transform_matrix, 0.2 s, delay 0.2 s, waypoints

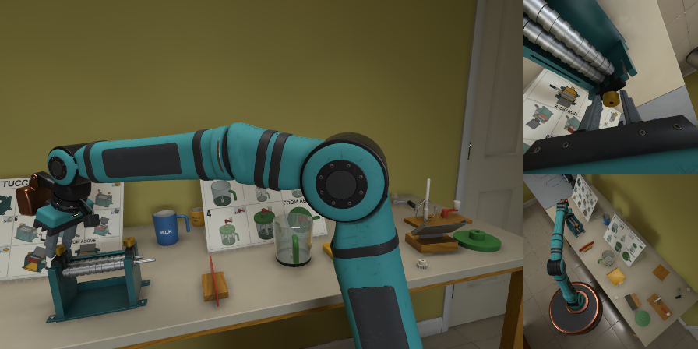R 664 498 155, 32 29 -90, -68 73 -1, 33. Base. Camera -170 430 472, 84 -49 -23, -51 -86 -3
matrix: -0.654 -0.684 0.323 0.664 -0.618 0.729 0.293 0.498 -0.436 -0.008 -0.900 0.155; gripper: 0.033
base: 0.000 0.000 0.000

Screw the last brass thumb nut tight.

matrix: -0.710 -0.685 0.167 0.664 -0.666 0.729 0.158 0.498 -0.230 0.001 -0.973 0.155
